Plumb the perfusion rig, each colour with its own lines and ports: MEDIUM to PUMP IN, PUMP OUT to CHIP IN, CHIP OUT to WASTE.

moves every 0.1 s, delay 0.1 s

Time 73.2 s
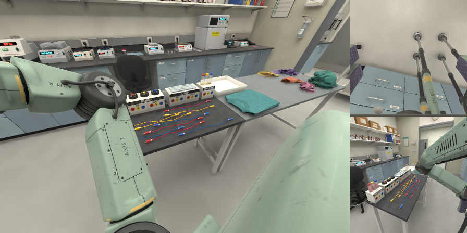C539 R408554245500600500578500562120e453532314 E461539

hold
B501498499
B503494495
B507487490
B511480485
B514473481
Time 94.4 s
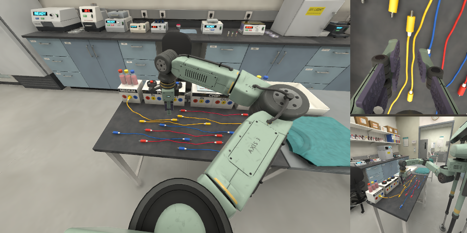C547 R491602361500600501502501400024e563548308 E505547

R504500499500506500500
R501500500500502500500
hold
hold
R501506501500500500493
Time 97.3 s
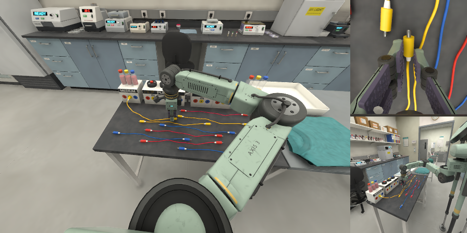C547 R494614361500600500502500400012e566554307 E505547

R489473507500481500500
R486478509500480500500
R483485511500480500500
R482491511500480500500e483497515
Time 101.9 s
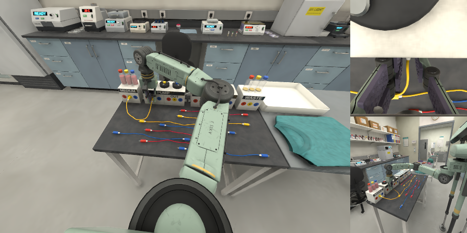C547 R464607389500600500600500491021e533558332 E505547

hold
hold
R501495500500503500500
R504491498500507500500
R512488493500512500500
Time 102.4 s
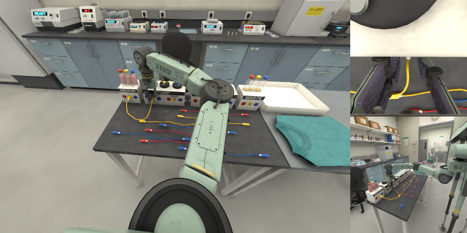C547 R464606389500600500599500489024e533558332 E505547

R522489488500515500500
R535492484500516500500e532492483
R545495482500516500500
R552498482499516500500
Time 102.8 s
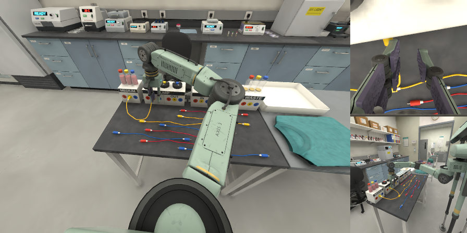C547 R472602385500600501595500470024e541555327 E505547

R555500482499516500500e542502471
R556501482499516500500e540499468
R555500483499516500500e536498467
R555500484499516500500e534499465
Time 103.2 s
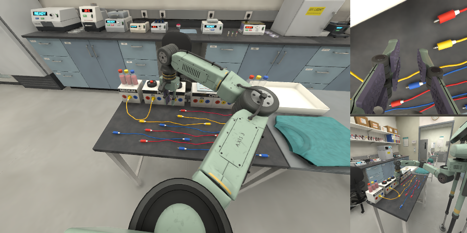C547 R494602378500600501586501449024e558555315 E505547

R554500485499516499500
R555500485500516499500
R555500486500516500500
R556500486499516500500e522502466
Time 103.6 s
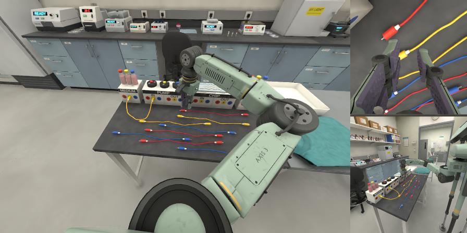C547 R517601371500600501572500431024e572556300 E505547

R556500487499516500500e519499466
R555500487500515499500e517499466
R557500486500516499500e515500467
R556500487500516500500e512500470
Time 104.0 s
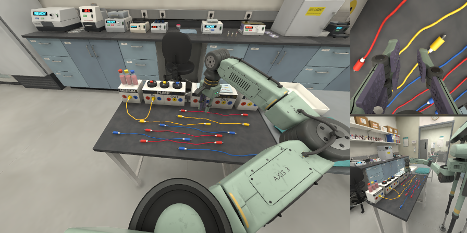C547 R540602365500600500555500416024e581557286 E505547

R556500487500516500500
R555500487500516500500
R556500487500516499500e507501476
R554502488499516499500e505499480
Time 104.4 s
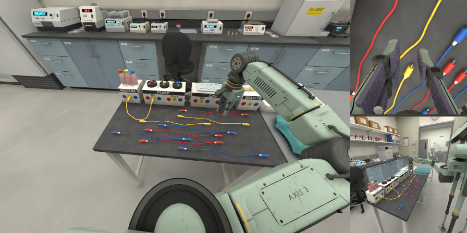C547 R564601360500600500534501406024e585557273 E505547

R553505488499516499500e504501483
R545514490500516500500e504506486
R536521492500515500500
R524520495500512499500
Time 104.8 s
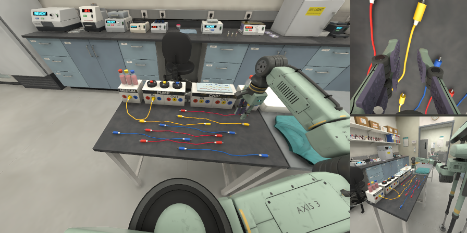C547 R585604355500600500511500401024e587559266 E505547

R515516496500509499500
R507509498500505499500
hold
hold
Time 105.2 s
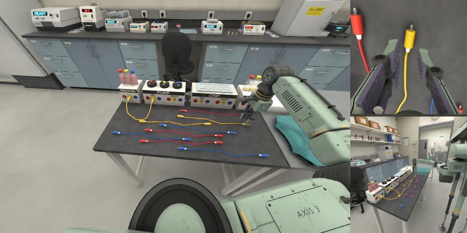C547 R592611353500600500497500400024e588562264 E505547

hold
hold
R499506500500505500500
R499513500500509500500
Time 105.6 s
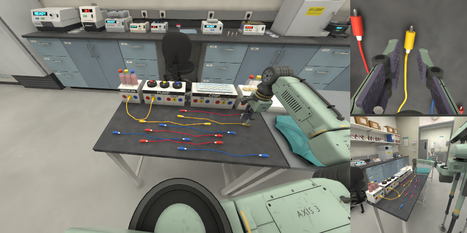C547 R592611353501600500497500400024e588562264 E505547

R500516500500510501500
R500514500500508501500
R500510500501505500500
R499505500
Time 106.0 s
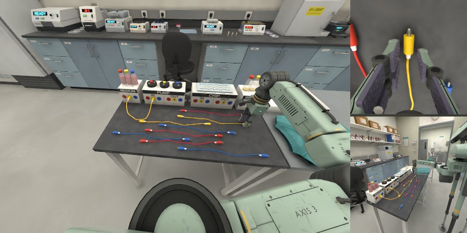C547 R592616353500600500485500401024e589565264 E505547

R500502500
hold
R500500500500500500476
hold
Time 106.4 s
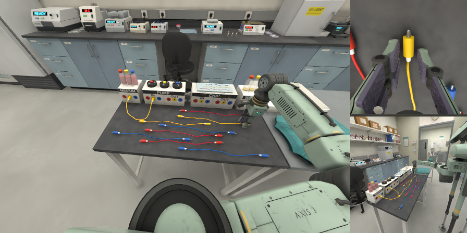C547 R592618353500600501483501401024e589566263 E505547

hold
hold
hold
hold
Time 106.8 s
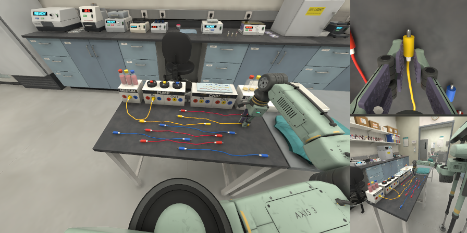C547 R592618353500600501483501401013e589566263 E505547

hold
hold
hold
hold
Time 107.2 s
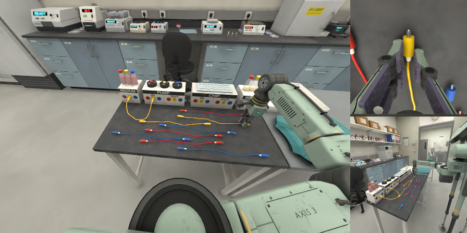C547 R592618353500600501483501401012e589566263 E505547

R500494500500496500500
R501487500500492500500e499490502
R502478502500487500500
R503473503500483500500
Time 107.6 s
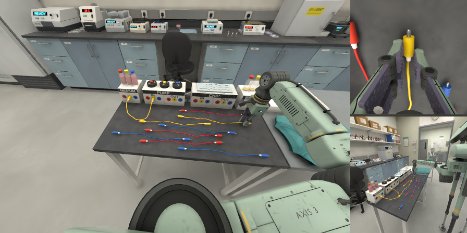C547 R592614353500600500490500400012e589564263 E505547

R505473505499481500500
R507476507499481500500
R508483508500480500500
R508490508500480500500e497495509
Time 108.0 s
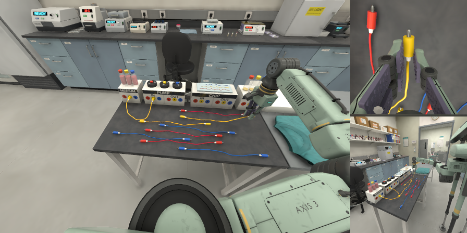C547 R595604356500600500517500401012e587560267 E505547

R509495507500480500500e497495507
R508499508500481499500
R508501508501481499500
R508501508500481500500
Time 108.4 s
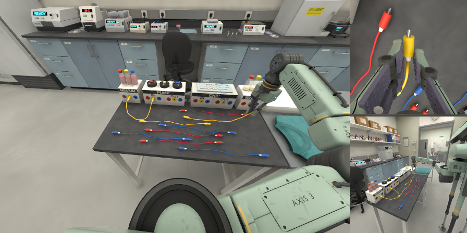C547 R598602359500600500544500410012e586558271 E505547

R508500508500481500500
R508500509500481500500
R508500509500480499500
R508500509500480499500
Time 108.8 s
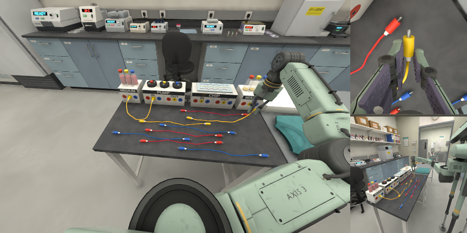C547 R601602362500600500567500426012e585559275 E505547

R508500508501481500500e497497509
R507500508501481500500
R507499509500481499500
R506500510500481499500
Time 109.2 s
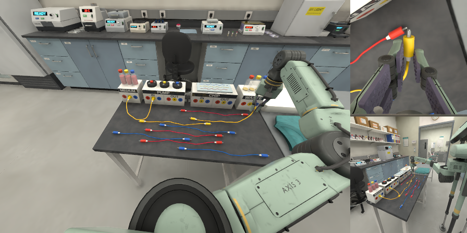C547 R605602366500600500585500447012e584559279 E505547

R506501510500480500500
R505503509500480500500
R503507508500481500500
R502511507500482500500
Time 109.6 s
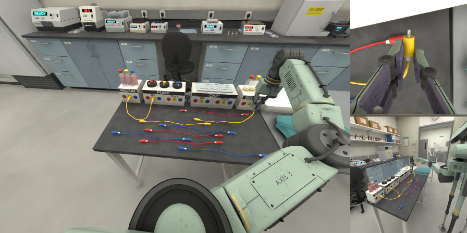C547 R607603370500600500596500473012e582559284 E505547

R502512505500486500500
R501509503500492500500
R501505501
R500501501e499497498
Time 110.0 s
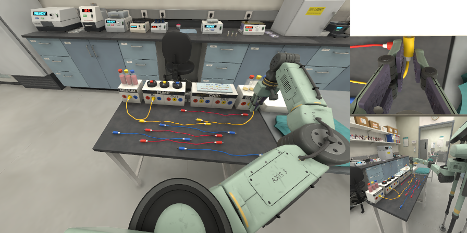C547 R607607372500600500600500490012e581562287 E505547

hold
hold
R500500500500500500500
R501501501500499500500
R501500504500497500500
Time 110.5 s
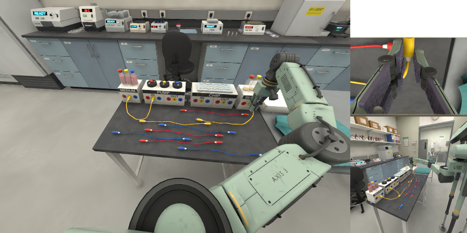C547 R607606372500600500599500490012e581561287 E505547

R501500508500497500500
R501500510501498500500
R501500509502499499500
R501500510
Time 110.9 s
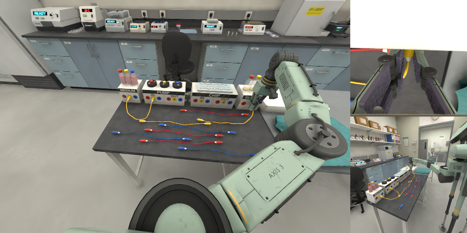C547 R608607374499600500600501493012e579561290 E505547

R501500512503500499500
R501500514
R501500512
hold
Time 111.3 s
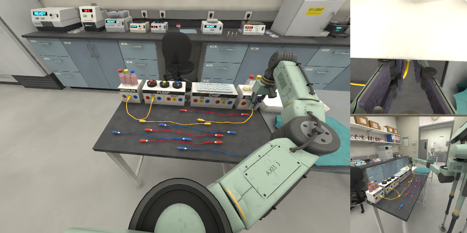C547 R608607376500600500600500494012e578561293 E505547

R501500511504500499500
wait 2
R501500507503500499500
R500500504502500499500
R500500501501500499500
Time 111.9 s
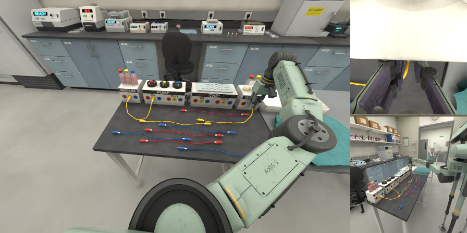C547 R608607377499600500600501494012e578561293 E505547

R500500499
R500500498500500500500
hold
hold
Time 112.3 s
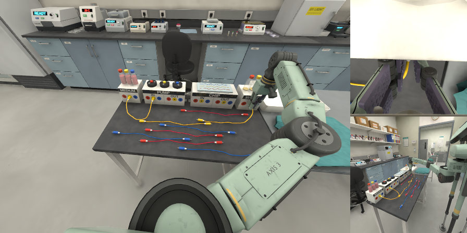C547 R608607376500600500600500493012e578561291 E505547

R499500499500500500512
hold
R500500498
hold
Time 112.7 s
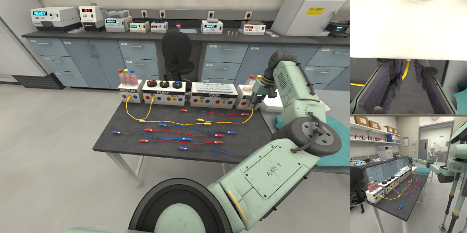C547 R608607376500600501600500494017e579561291 E505547

hold
hold
R499495499500496500500
R497490498500491500500
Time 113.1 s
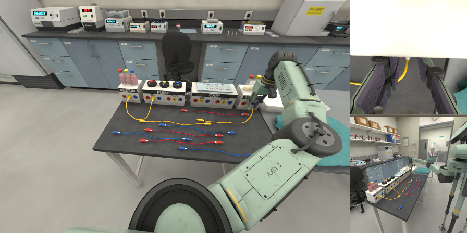C547 R608607375500600500600500493024e579561291 E505547

R490487494500486500500
R481488490500483500500e507491483
R471492487500481500500e510495479
R462495485499480500500e510500478
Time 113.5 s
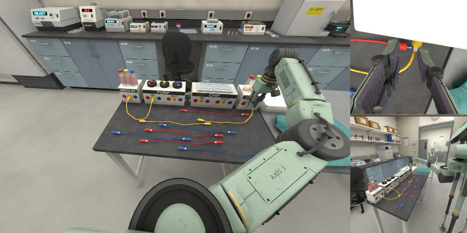C547 R604602373500600501599500511024e580559287 E505547

R455499486499480501500e508502481
R453500488500481501500e506501485
R453500489500481501500e504501490
R451500491500480501500e502499494
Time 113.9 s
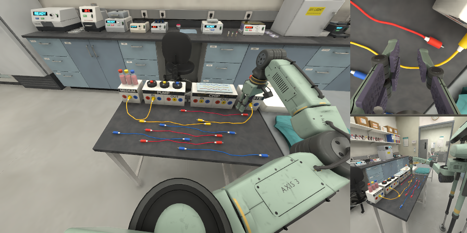C547 R587601368501600500592499538024e584559279 E505547

R451500492499480501500e500490494
R452500492499480501500e499489497
R452500492499480501500e498493502
R451501493500480501500e498500506
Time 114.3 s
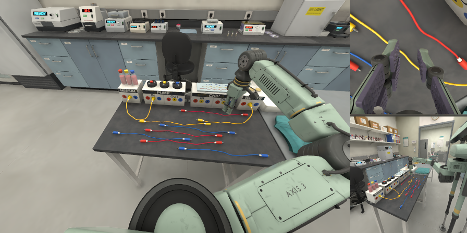C547 R567602364500600500578500563024e584557276 E505547

R452501495500481500500e497501509
R453504495500481500500e497503511
R461513495500480501500e497506511
R468521496500481501500
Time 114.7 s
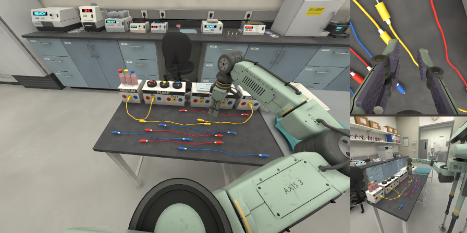C547 R547602361501600500558499582024e583556280 E505547

R479522497499484501500
R487516498500489501500
R494508499500494500500
R498503500500498500500
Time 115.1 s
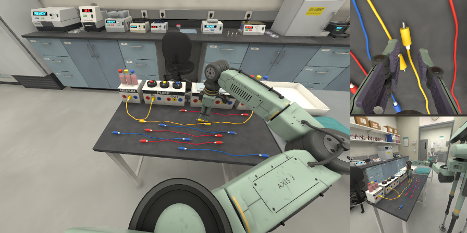C547 R537610360500600500537500593024e583561282 E505547

hold
R500500500
R499500500500499500493
R496501501500496500500
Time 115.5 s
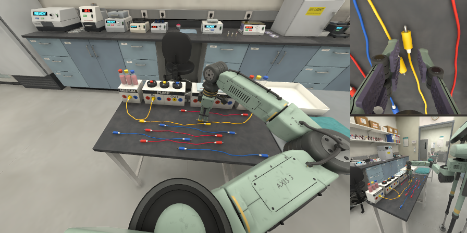C547 R537611360500600500535500593024e583561283 E505547

R491503502500493500500
R489505502500491500500
R490506502500491500500
R493507502500494500500
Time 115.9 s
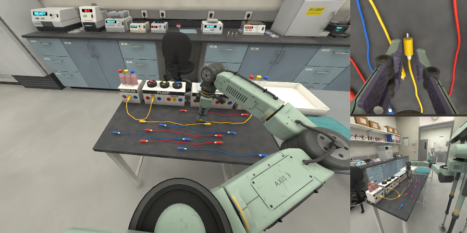C547 R534612360500600500527500596017e582562285 E505547

R496509501
R499510500
R501511499
R505508499e502502496
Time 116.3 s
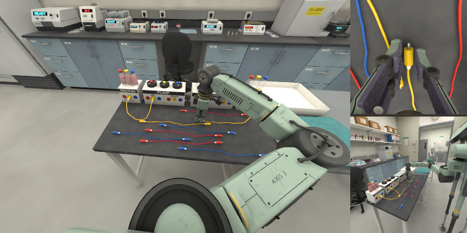C547 R532615361500600500522500597017e582565286 E505547

R509505498e503500493
R512501498e504500491
R512501497e503502493
R508500498e502500495
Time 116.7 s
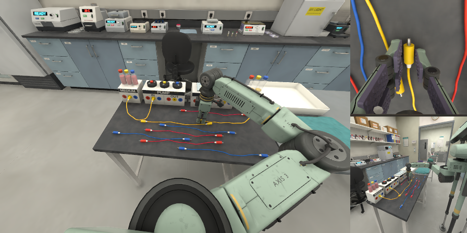C547 R535618360500600500522500597017e583565284 E505547

hold
hold
R500501500500499500483
hold
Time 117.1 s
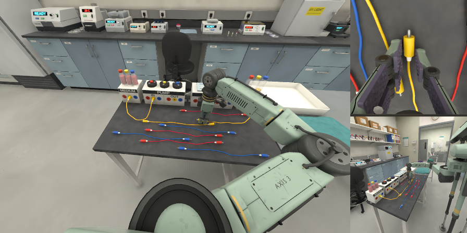C547 R537617360500600500522500597017e583565282 E505547

hold
hold
hold
hold
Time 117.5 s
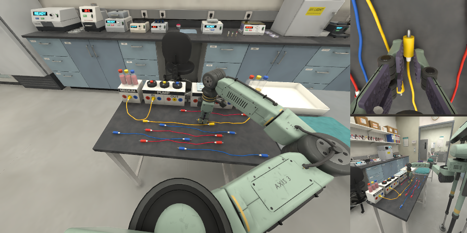C547 R537618360500600500522500598013e583565282 E505547

hold
hold
hold
hold
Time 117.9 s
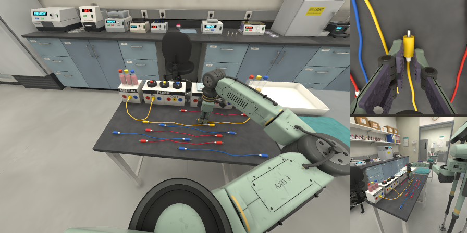C547 R537618360500600500522500598012e583565282 E505547

hold
hold
R500494501500504500500
R501487501500508500500
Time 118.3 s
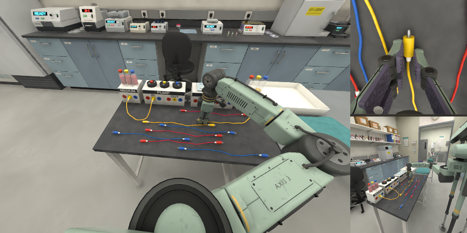C547 R537618360500600500522500598012e583565282 E505547

R504478502500513500500
R507473503500516500500
R512473504500518500500e498482498
R515476505500519500500
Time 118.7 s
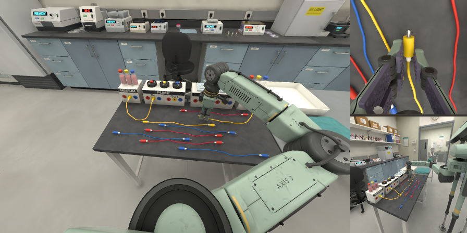C547 R539610360500600500538500593012e583562282 E505547

R518483506500519500500
R518490506500518500500
R518496506500519500500
R518498506500519500500e500495498
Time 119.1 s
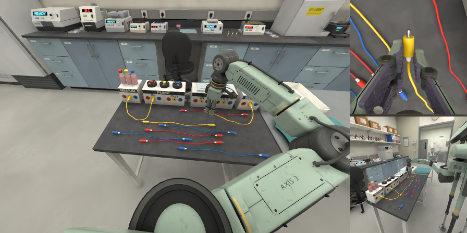C547 R545602363500600500561500580012e582557282 E505547

R519500507500519500500e500495498
R519500507500518499500
R519501507500519499500
R518500507500519500500
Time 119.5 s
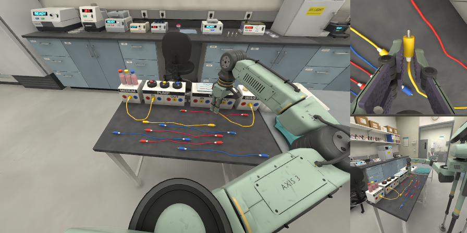C547 R553602365500600500580500560012e582555281 E505547

R518500507501518500500
R517500508501518500500e499497501
R517500509500519499500e498496502
R517500509500519500500e497496505
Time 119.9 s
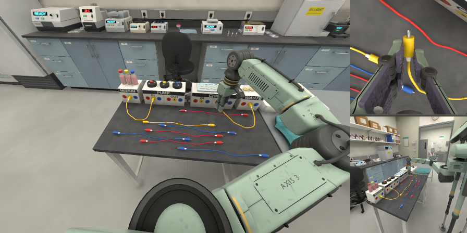C547 R561602368500600500593500537012e582555281 E505547

R516501510500518500500
R515502511500519500500
R511507510500518499500
R509512509500517499500
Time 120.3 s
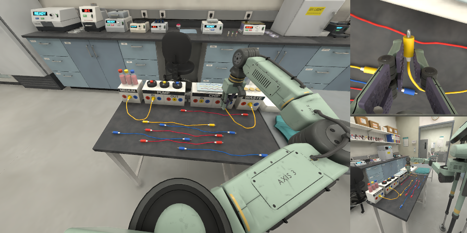C547 R567602372499600500599501511012e581554284 E505547

R505512507501513500500
R503509505501508500500
R502505502500504500500
hold
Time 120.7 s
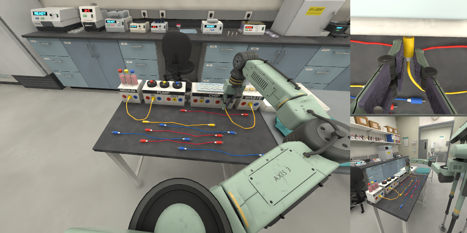C547 R570606375500600500600500492012e580556286 E505547

hold
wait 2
R500500503
R500500507
R500500509501500500500e496496508
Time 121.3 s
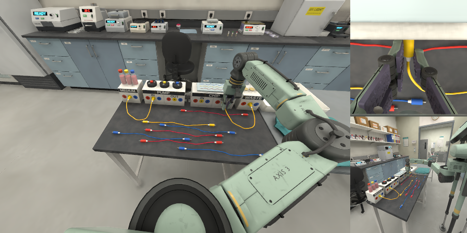C547 R570607376500600500600500490012e580557287 E505547

R501500510e496497507
R501499510502500499500
R501500512503500499500
R501500513
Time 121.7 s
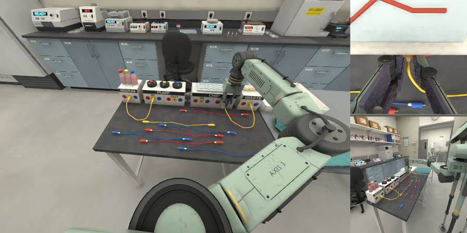C547 R570607379500600500600500490012e579556290 E505547

R501500511503500500500
R501500511
hold
hold
